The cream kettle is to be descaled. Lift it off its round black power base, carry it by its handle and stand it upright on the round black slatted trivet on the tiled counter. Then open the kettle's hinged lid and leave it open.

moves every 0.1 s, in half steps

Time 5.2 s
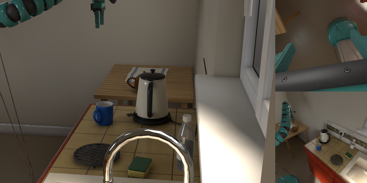C519 R445590802500600500488500401110e410532760

R497498501500500500460
R507504495504500500460
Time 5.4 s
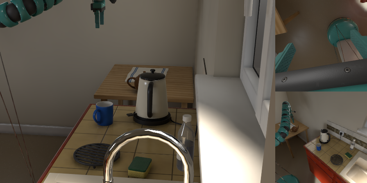C519 R445590802500600500489500401110e410532760

R525514486511500501460
R549524474520502501500
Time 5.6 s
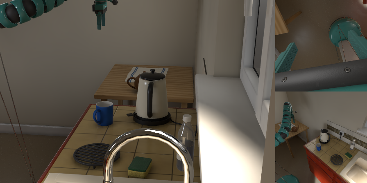C519 R448592800499600505488505401091e412534757

R569532466530502499465
R580538458535504498500e549562408
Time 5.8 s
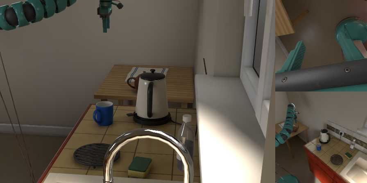C519 R456596796500599516487516402067e417540750

R581542451537504498500e545556404
R576542447535506498500
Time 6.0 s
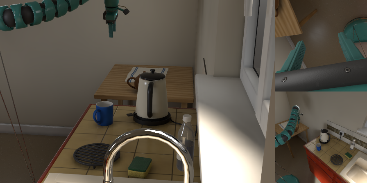C519 R465601791500596529486528405067e421545741

R575544442536508496500
R570540437535508493500e523566402
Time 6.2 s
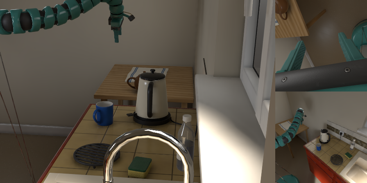C519 R473605785503591540484540410067e425554731

R565542430531510491500
R556542421528514489500
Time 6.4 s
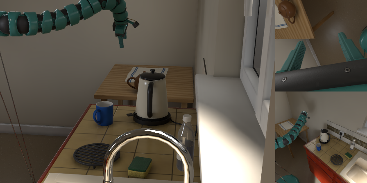C519 R479610777507586550482550415067e427560721

R551542418527516487500
R542542414521516486500e481592427
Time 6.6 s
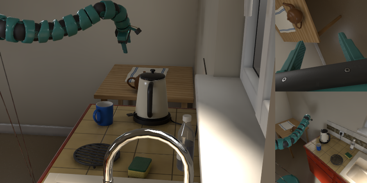C519 R485614767514581557479559422067e426571713

R532540411517518484500e471588438
R521536410513520484500e460582451
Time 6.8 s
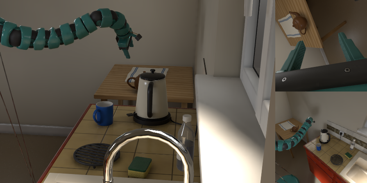C519 R488618757523577560478564426067e423580706

R510536411511520483500e452580462
R504532408507520481500e447576477
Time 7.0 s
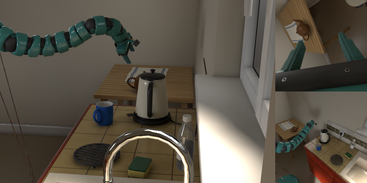C519 R489622748532573561477568430067e417589702

R499530405501522480500e445568499
R494530402498522481500e444562509
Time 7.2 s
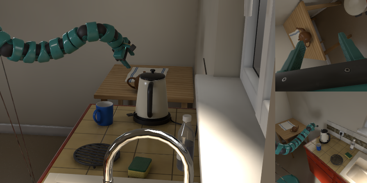C519 R489625737542570558476570433067e411597702

R488526400495524479500
R485528393493526478500
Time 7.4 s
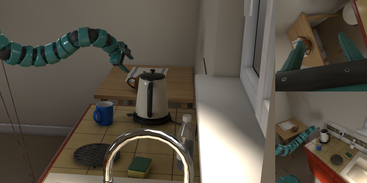C519 R487627726552567553476571434067e405603704

R479528395489526477500
R480526393487526478500
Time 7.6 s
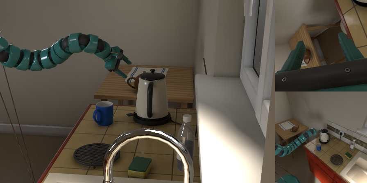C519 R485631714562564545475571434067e400610706

R481524396484526478500e456546507
R483522397481526479500
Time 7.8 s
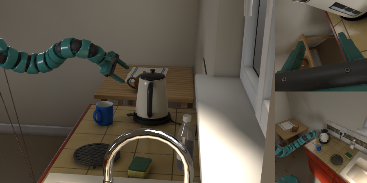C519 R483634702571561535474569433067e395615706

R489520398479528480500
R496520397478528482500
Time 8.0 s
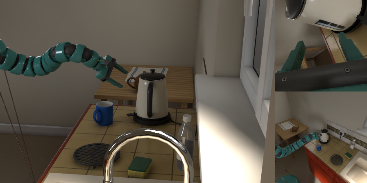C519 R482636691578558523471566431067e391619706

R503522401477528484500
R515520400476528486500
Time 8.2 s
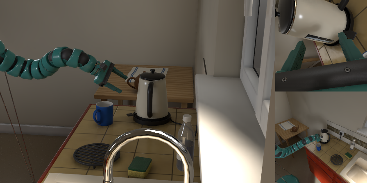C519 R482639680583555511468562429067e388624704

R528522405476528490500
R535522414478524495500
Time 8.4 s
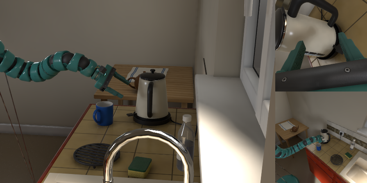C519 R485642670584554498462557427067e388627701

R534518437483520498500
R529508461487514498500
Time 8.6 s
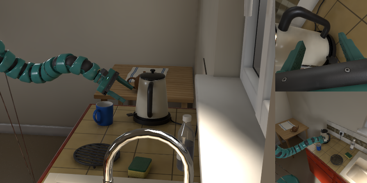C519 R489644663584553490457553427067e390628699

R516500486
R506496501
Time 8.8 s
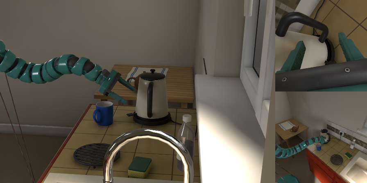C519 R490644662584553488456552427067e391628698

hold
hold
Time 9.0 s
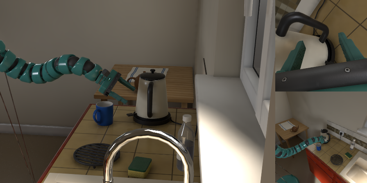C519 R490644662584553488456552427067e391628698

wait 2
R498496504
R499494506
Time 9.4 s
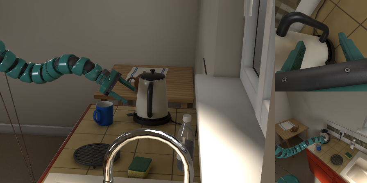C519 R490644662584553488457552427067e391628698

hold
hold
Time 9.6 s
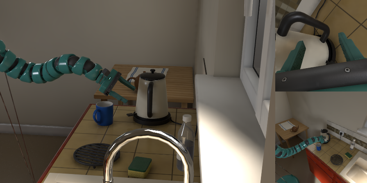C519 R490643662584553488457552426067e391628698

hold
R513506500
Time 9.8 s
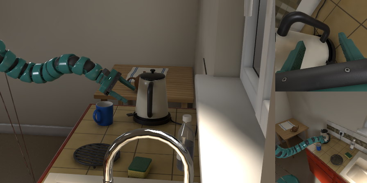C519 R491644662584553488457552426067e391628698

R532514498
R554526496
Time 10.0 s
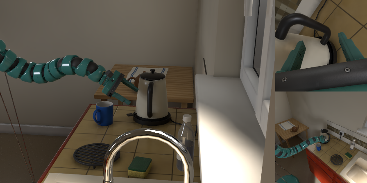C519 R495646662584553488457552427067e393628696

R568532494
R575532493
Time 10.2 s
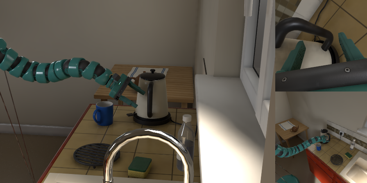C519 R503650661584553488457552427067e397626692

R568532494
R556524495
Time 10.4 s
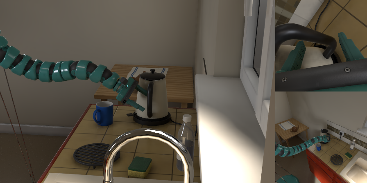C519 R510653660584553488456552426067e402624687

R543518495
R528512498500500500500
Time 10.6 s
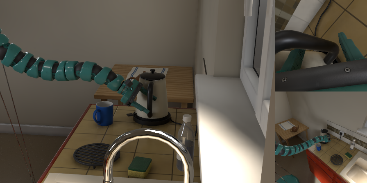C519 R515655660584553488456552426067e406621683

R518506500
R507502499
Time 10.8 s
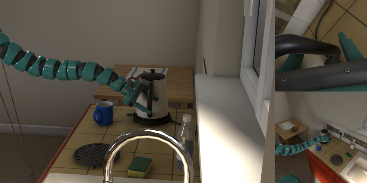C519 R517656659584553487457552426067e408620682

hold
hold
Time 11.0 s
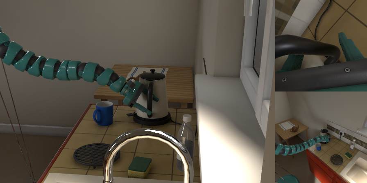C519 R516656659584553488456552426067e408619681

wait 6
R497498501500500500494
hold
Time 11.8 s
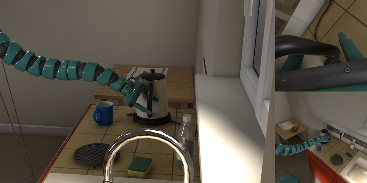C519 R516656659584553488456552426067e408619681

hold
R498496504
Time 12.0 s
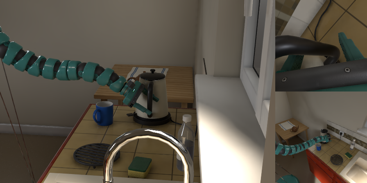C519 R516656659584553488456552427067e408619681

hold
R498498504500500500494
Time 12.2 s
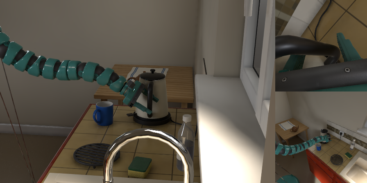C519 R516656659584553488456552427061e408619681

hold
R497498501500500500494
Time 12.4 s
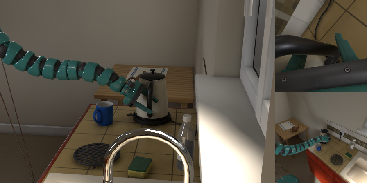C519 R516656659584553488456552427055e408619681

hold
R497498501500500500494
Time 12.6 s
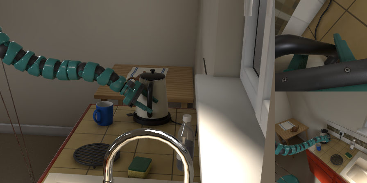C519 R516656659584553488456552427049e408619681

hold
hold
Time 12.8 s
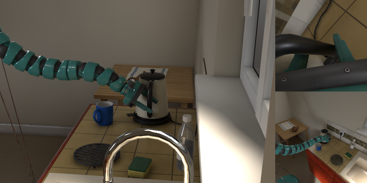C519 R516656659584553487456551426047e408619681

hold
R498498504503500499494
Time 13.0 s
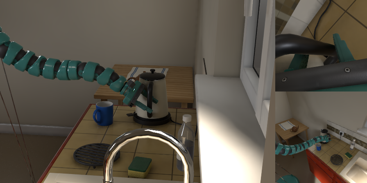C519 R516656659584553487456551426047e408619681

hold
hold
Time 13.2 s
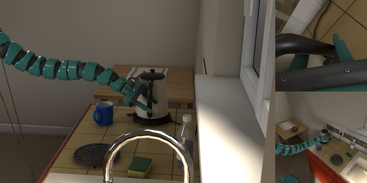C519 R516656659583553486456550425046e408619682

hold
R498496504505500498494
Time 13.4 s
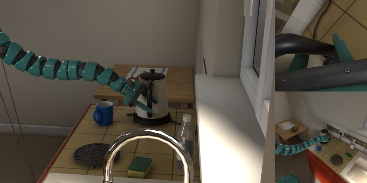C519 R516656659583553486456550425045e408619682

hold
R499488506
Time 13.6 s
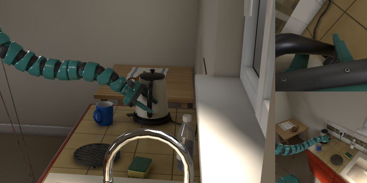C519 R516656659583553486456550425045e408620682

R497476505
R500452504
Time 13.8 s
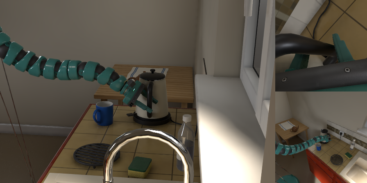C519 R516656659583554485455548425045e408620683

R500426504
R499408506
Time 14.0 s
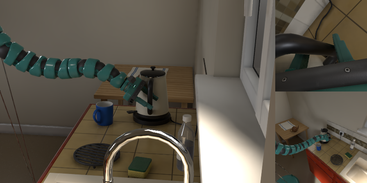C519 R517649659583553485455547424045e408618684

R495404506
R495418504
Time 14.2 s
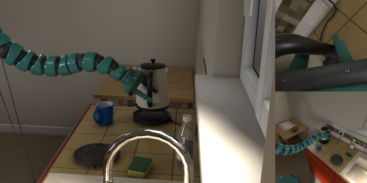C519 R516641659583554485455548424045e409615684

R498442504
R498472504
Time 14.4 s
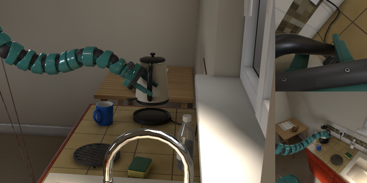C519 R516636659583553485456548424045e410612685

hold
hold
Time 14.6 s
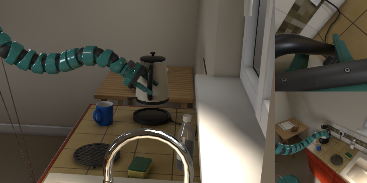C519 R516635659583553485456548424045e410612685

R495488504
hold
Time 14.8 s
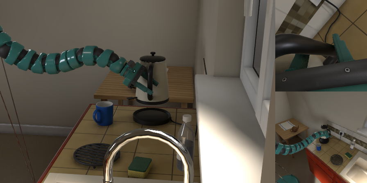C519 R516635659583553485456548424045e410612685

R492488498
R487488491
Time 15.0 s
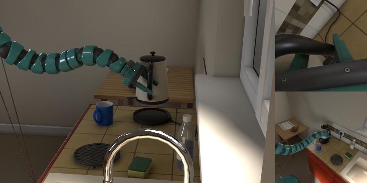C519 R516635659583553485456548424045e410612685

R476486477510504498500
R465482462510506498500
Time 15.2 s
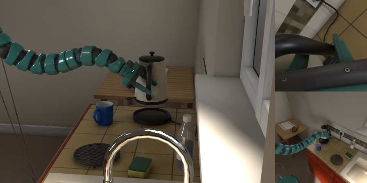C519 R514634656583553484455548425045e408613684

R456482446510508498500
R444482429508510497500
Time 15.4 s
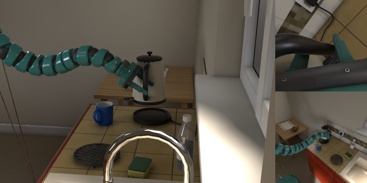C519 R510633650583553482453548426045e406614682

R435480415508512497500
R430480408508512497500
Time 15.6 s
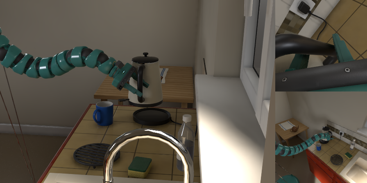C519 R504632641582553478450548428045e403616679

R430482408510512498500
R430486408510512498500e468500448
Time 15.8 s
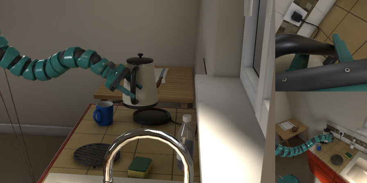C519 R497631631581553475447548430045e399617675

R429484406508512497500e466498447
R426486406508514497500
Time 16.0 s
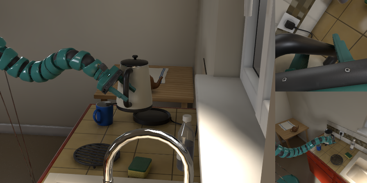C519 R489630621580553471444547432045e396617671

R427490409508514497500
R429492410508512497500
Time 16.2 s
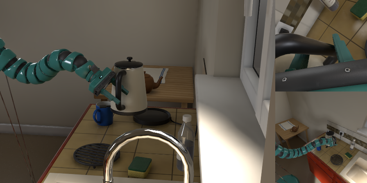C519 R482630612578553467441547434045e393618666

R429492406508512497500
R426492406508514497500
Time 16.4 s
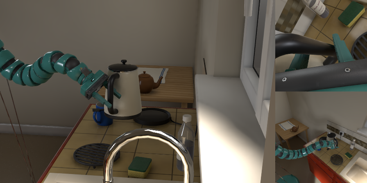C519 R475630601577553464438546436045e389619660

R427490409509514496500
R427490409509514496500
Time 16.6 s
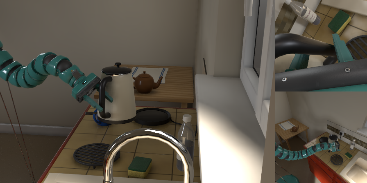C519 R468630591575553460435546439045e385619655

R427496409510514494500
R431502411512512495500
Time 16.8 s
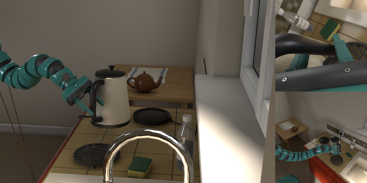C519 R460630581573553456432546443045e381619649

R435516420510510494500
R443532431509510496500
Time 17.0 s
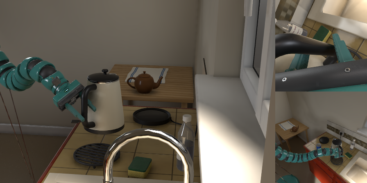C519 R454632572571553454430547446045e376620643

R458552454
R476558477
